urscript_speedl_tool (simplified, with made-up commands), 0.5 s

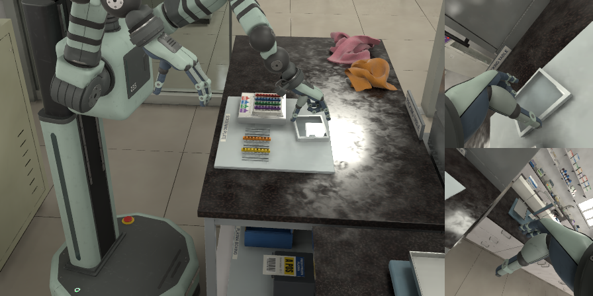R -80 450 900, 0 100 0, 95 0 -31, 81, tips 13 -10 103, 18 89 104, 3 90 105, -11 90 102. L 243 746 1332, 4 100 0, -100 4 -1, 60, tips 12 10 103, 15 -89 104, 5 -37 75, -8 -34 55. Base. Camera 797, 0 54 84, 100 1 0

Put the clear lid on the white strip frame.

right: speedl(in_tool([0.000, 0.000, 0.000, 0.00, 0.00, 0.00]), a=5)
right: rq_move(0)
right: set_thumb([0.000, 0.000, 0.000])
right: set_index([0.000, 0.000, 0.000])
right: set_middle([0.000, 0.000, 0.000])
right: set_ring([0.000, 0.000, 0.000])
left: speedl(in_tool([0.000, 0.000, 0.000, 0.00, 0.00, 0.00]), a=5)
left: rq_move(0)
left: set_thumb([0.000, 0.000, 0.000])
left: set_index([0.004, 0.000, 0.000])
left: set_middle([0.003, -0.087, 0.028])
left: set_ring([0.000, 0.000, 0.000])
set_base([0.000, 0.000, 0.000])
